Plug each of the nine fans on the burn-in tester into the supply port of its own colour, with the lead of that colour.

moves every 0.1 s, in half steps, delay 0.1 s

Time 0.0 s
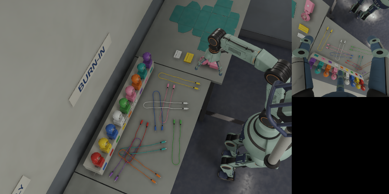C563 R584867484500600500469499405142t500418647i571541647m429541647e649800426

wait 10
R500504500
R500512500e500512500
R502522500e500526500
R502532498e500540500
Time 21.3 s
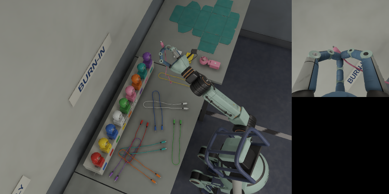C563 R514781454433470568479595522001t500494630i509504633m491504633e617856385

hold
hold
hold
hold
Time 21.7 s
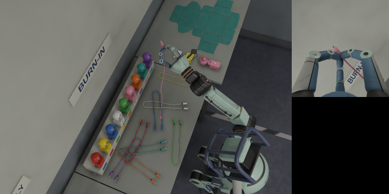C563 R514781454433470568479595522001t500494630i509504633m491504633e617856385

hold
hold
hold
hold
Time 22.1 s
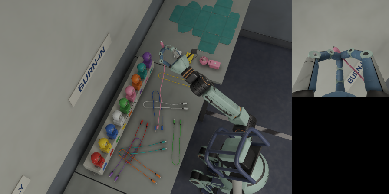C563 R514781454433470568479595522001t500494630i509504633m491504633e617856385

hold
hold
hold
hold
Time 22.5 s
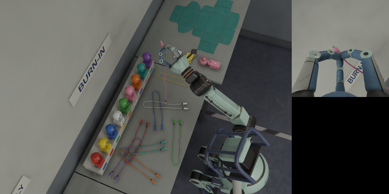C563 R514781454433470568479595522001t500494630i509504633m491504633e617856385

hold
hold
hold
hold
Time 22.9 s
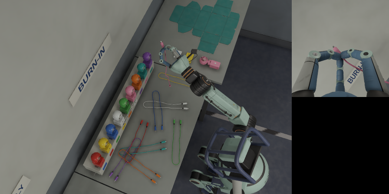C563 R514781454433470568479595522001t500494630i509504633m491504633e617856385

hold
hold
hold
hold
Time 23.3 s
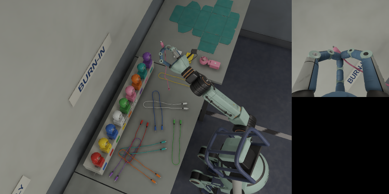C563 R514781454433470568479595522001t500494630i509504633m491504633e617856385

hold
hold
hold
hold
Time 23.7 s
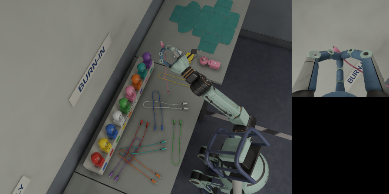C563 R514781454433470568479595522001t500494630i509504633m491504633e617856385

hold
hold
hold
hold
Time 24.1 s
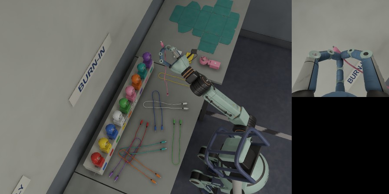C563 R514781454433470568479595522001t500494630i509504633m491504633e617856385

hold
hold
R506516523501508494500
R511534545501516488500
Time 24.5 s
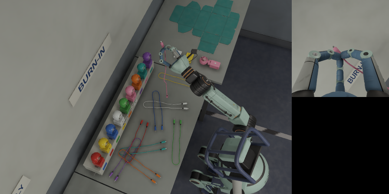C563 R514782454433470568479595522001t500494630i509504633m491504633e617856384

R512542556503518486500
R512544556504518484500
R515544554502520484500
R513542554502520484500
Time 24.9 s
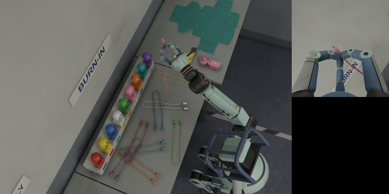C563 R517792468441476577495596526001t500494630i509504633m491504633e617856383

R513542554502518484500
R513542554502518484500
R515540554502518484500
R513540554500518484500
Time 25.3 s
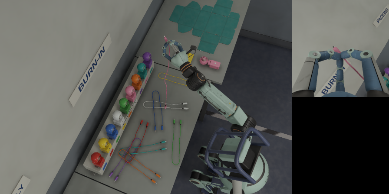C563 R520800478448481583508596528001t500494630i509504633m491504633e614857384

R514542556500518484500
R513542554499516486500
R513542552499514486500
R513542554499514486500
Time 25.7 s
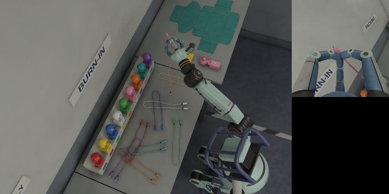C563 R523810491456486589523594526001t500494630i509504633m491504633e611857386

R513542554499514488500
R513546552497512488500
R508564539493510485500
R504584524489506485500
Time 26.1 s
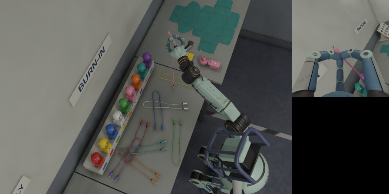C563 R526823503464493593536591521001t500494630i509504633m491504633e608858389

R497594510487502485500
R494598501487500485500
R489598493487498485500
R485598486487496485500
